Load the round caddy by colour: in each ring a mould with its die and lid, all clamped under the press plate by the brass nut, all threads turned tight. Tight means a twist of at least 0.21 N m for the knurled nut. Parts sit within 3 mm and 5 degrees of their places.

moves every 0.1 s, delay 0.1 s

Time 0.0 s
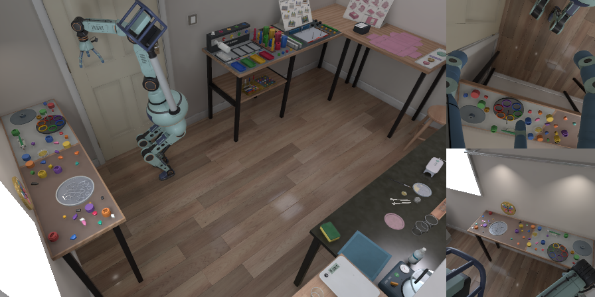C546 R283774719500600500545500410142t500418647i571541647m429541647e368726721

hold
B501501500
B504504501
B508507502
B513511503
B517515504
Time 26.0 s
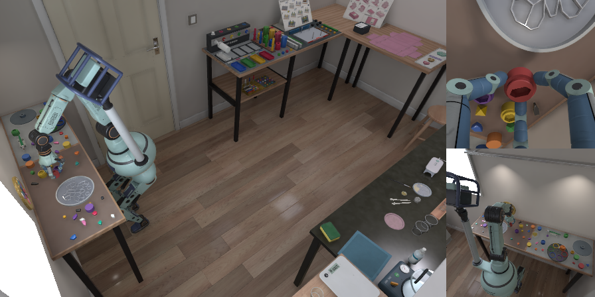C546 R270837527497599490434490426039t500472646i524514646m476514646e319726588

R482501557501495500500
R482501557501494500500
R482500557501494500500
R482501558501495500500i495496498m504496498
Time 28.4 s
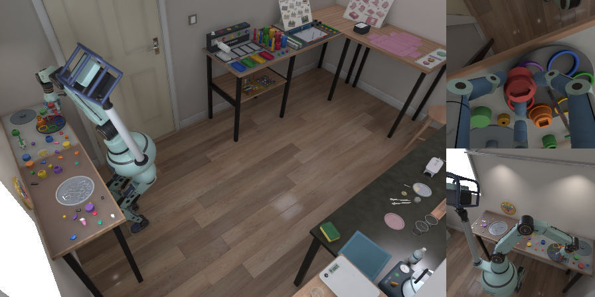C546 R218839665500599489476490403039t500472646i524514646m476513646e279745619

R473506484500497501500
R483508490500498501500t500506498i496495498m504496499
R492506495
R498504498
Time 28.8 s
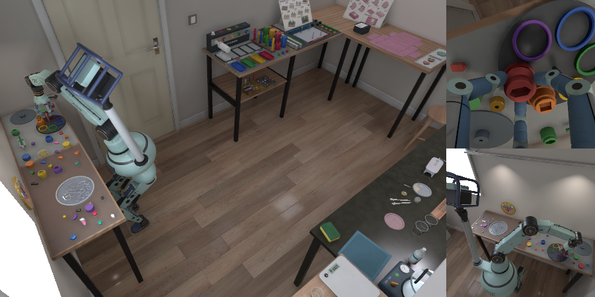C546 R205842660500599490481490402039t500472646i524514646m476513646e272750619

hold
R500501500
hold
hold
R500490500
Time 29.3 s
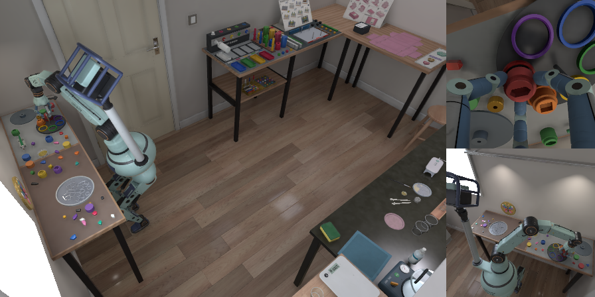C546 R205843659500599489481490402039t500472646i524513646m476513646e272751619

R500481500
R500480500501504500500
R500484500502510499500
R500490500502515498500
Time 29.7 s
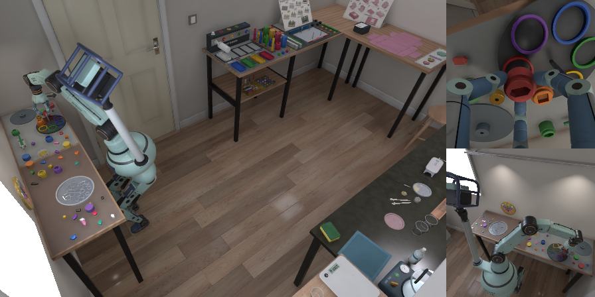C546 R205837659499600490479490403039t500472646i524513646m476513646e273749618

R500496500501518498500
R500499500501519498500
R500499500500519498500
R500498500500519499500
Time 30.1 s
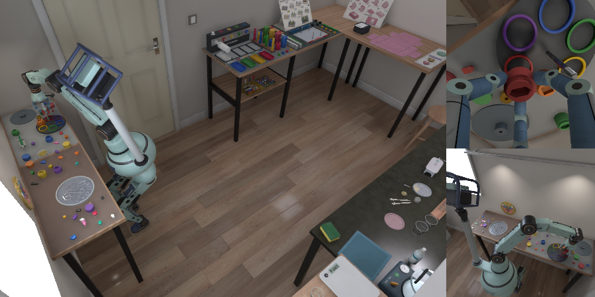C546 R205834659500600492455493411039t500472646i524513646m476513646e274748617

R500499500500519499500
R500499500501519499500
R500499500501519498500
R500498500500519498500
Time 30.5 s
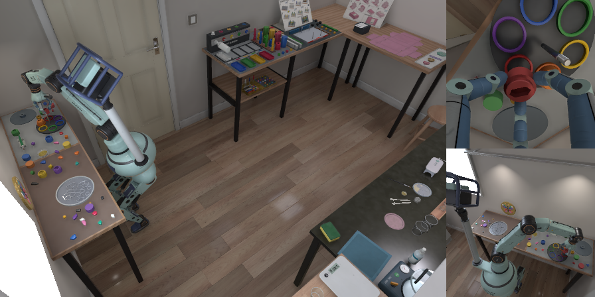C546 R205834659500600493431495427039t500472646i524513646m476513646e274748617

R500499500500519499500
R500499500500519499500
R500498499500519499500
R500499500500519499500
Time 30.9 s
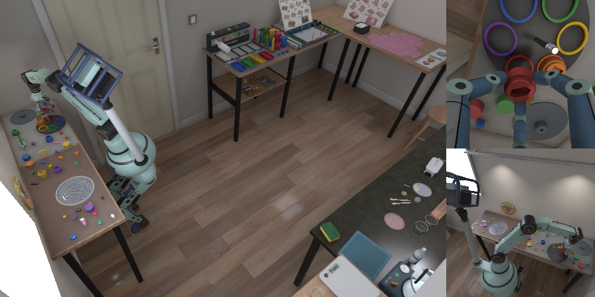C546 R205833659500600493413497450039t500472646i524513646m476513646e274748617

R500499500501519499500
R500499500501519499500
R499499499500519499500
R499499500500520499500
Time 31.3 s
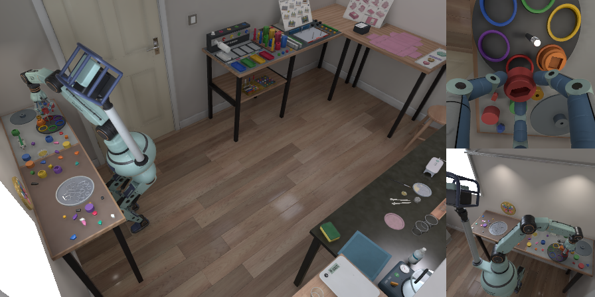C546 R205833659500600494403498477039t500472646i524513646m476513646e275748617

R500500500500520499500
R500500500501519499500
R500500500501519499500
R500501500500519499500
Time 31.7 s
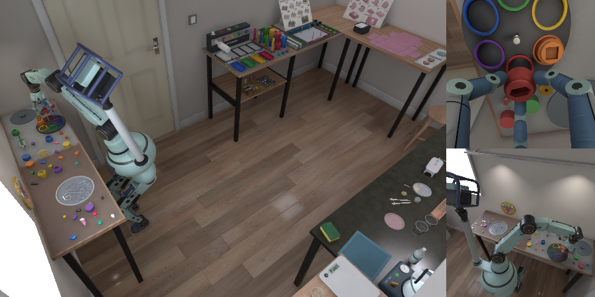C546 R205833659500600495400500507039t500472646i524513646m476513646e275748616

R500501500500519499500
R500501500500519499500
R500501500500519499500
R500502500501519499500
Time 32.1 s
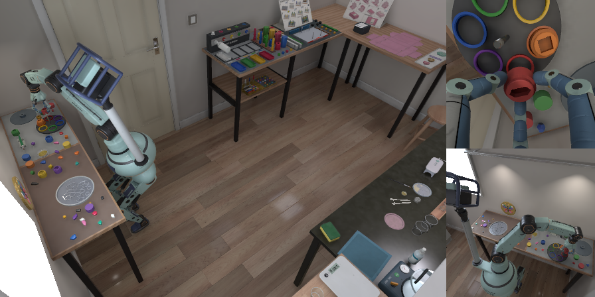C546 R204833659500600495406502535039t500472646i524513646m476513646e275748616

R500502500501519499500
R500501499500519499500
R500501500500519499500
R500501500500519499500
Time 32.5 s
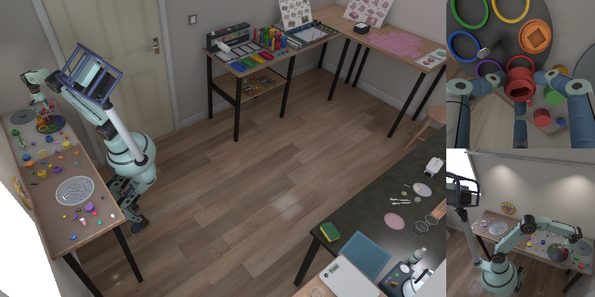C546 R205834659500600496421503561039t500472646i524513646m476513646e274748616

R500501500501519499500i496496498m504495498
R500501500501519500500
R500501500500519500500
R500501500500519500500
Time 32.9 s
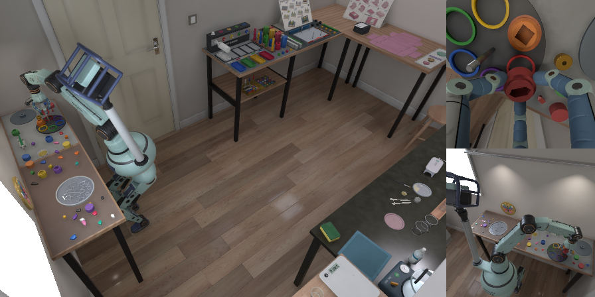C546 R205834659500600497442503581039t500472646i524513646m476513646e274748616

R500501500501519499500
R500501500501519499500
R500501500500519500500
R500501500500519500500
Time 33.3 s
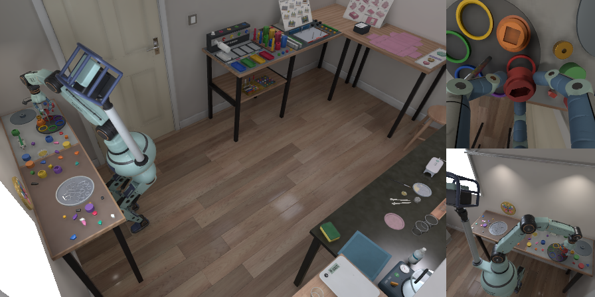C546 R205835659501600497468503595039t500472646i524513646m476513646e274748616

R500501500501519499500
R500501500501519499500
R500501500500519500500
R500501500500516500500
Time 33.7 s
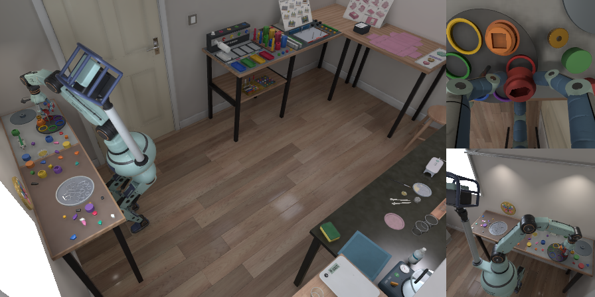C546 R204835659501600498497502600039t500472646i524513646m476513646e274748616

R500501500501514500500
R500501500501510500500
R500500500500506500500
R500500500500503500500
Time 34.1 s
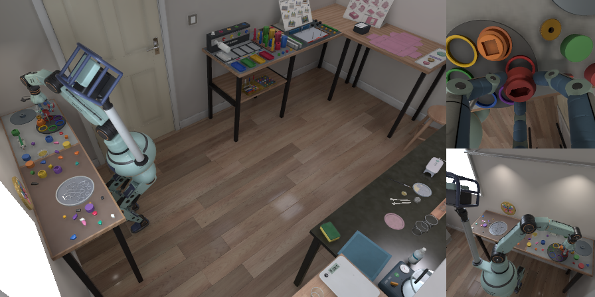C546 R204836659500600499517501598039t500472646i524513646m476513646e274748615

hold
hold
R500506500502501499500
R500512500503501499500
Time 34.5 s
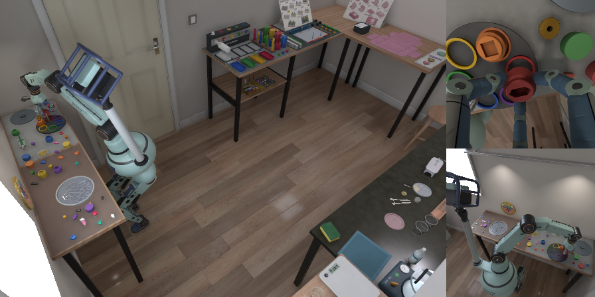C546 R204836659500600499520501598039t500472646i524513646m476513646e274748615

R500513499
R500511499
R500508500
R500504500
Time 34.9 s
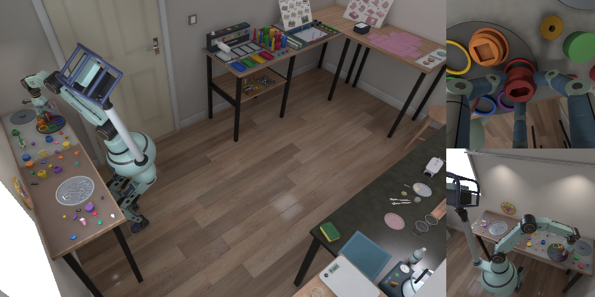C546 R205841659501600501521499598039t500472646i524513646m476513646e273749615

hold
hold
R500502500
R500505500
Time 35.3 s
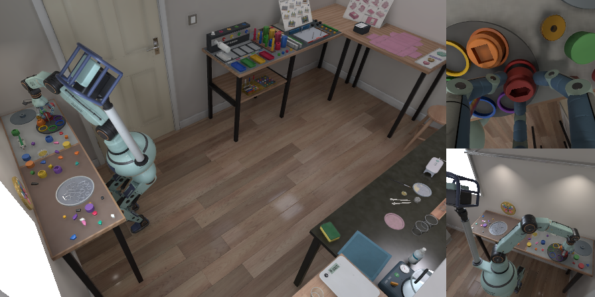C546 R205842659501600501521499598039t500472646i524513646m476513646e273749615

R500508500
R500508500
R500507500
R500505500i497496499
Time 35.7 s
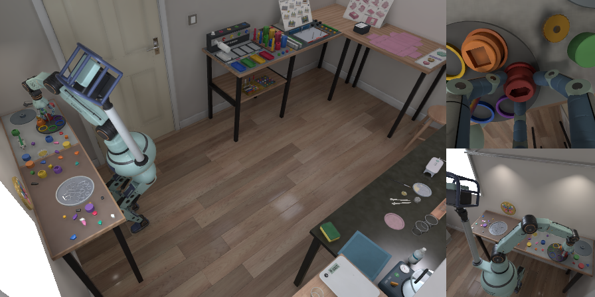C546 R205845659501600501521499598039t500472646i524513646m476513646e272750616

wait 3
R500501500t500503499i498498499m502498499
R500502500t500501500i499500500m500500501
Rt500498500i502501500m498501500
R500501500t500496500i504502500m496502500
R500500500t500489500i510505500m491505500
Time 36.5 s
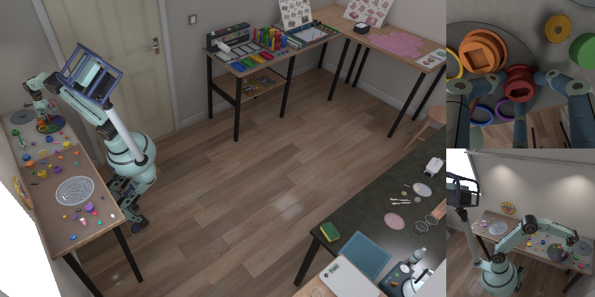C546 R205846659501600501521499598041t500471646i524514646m475514647e272750616

R500496500i509505500m491506500
R500489500m494504500
R501482497t500495500
R504478485501499500500
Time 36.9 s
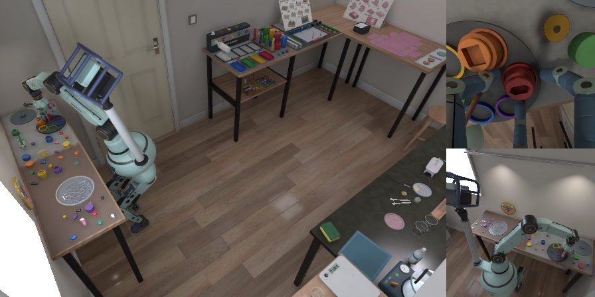C546 R205844659501600501521499598061t500461646i534519646m467519646e272750616

R509479472501498500500t500500501
R513486460500494500500
R515494453499490500500t500501500
R516499450499488500500
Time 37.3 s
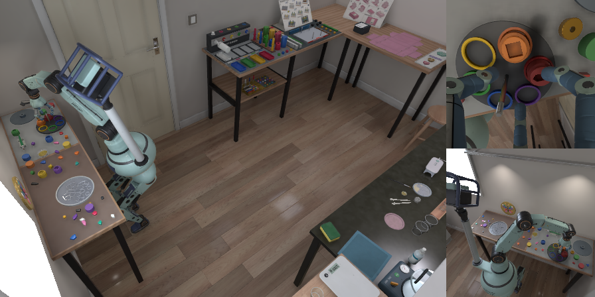C546 R208836648501600502517498599063t500460647i535519646m466519646e279743608

R515500451499487499500
R516500450499487499500
R516500450499488500500
R516499450499488500500
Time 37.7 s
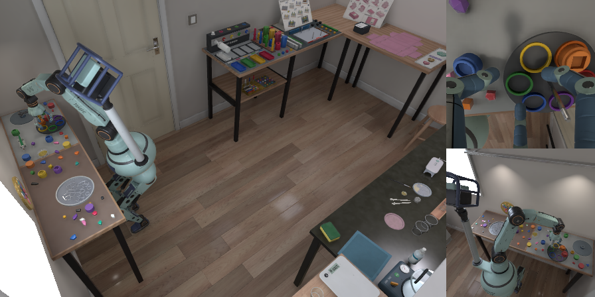C546 R215836626501600502498498600063t500460646i535519646m466519646e288737597

R516499450499487500500
R515500450499487500500
R515500450499488499500
R516500450499488499500
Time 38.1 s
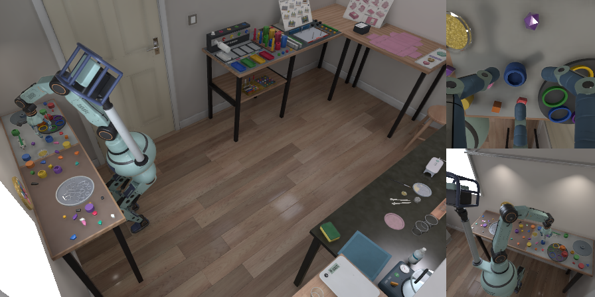C546 R222836604500600501479499598063t500460646i535519646m466519646e297732590

R516500450498487500500
R516500449498487500500
R516500450499488500500
R516499449499488500500
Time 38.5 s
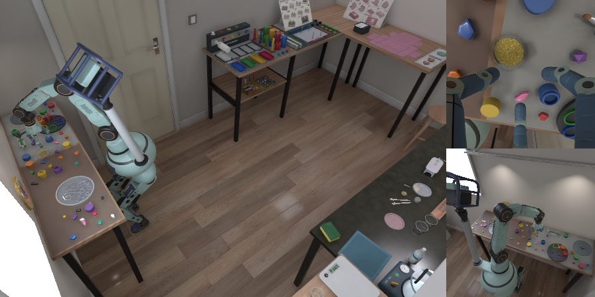C546 R229836583500600501460499592063t500460646i535519646m466519646e304730586

R516500450499488499500
R516500450499487499500
R516500450499487500500
R516500450499488500500
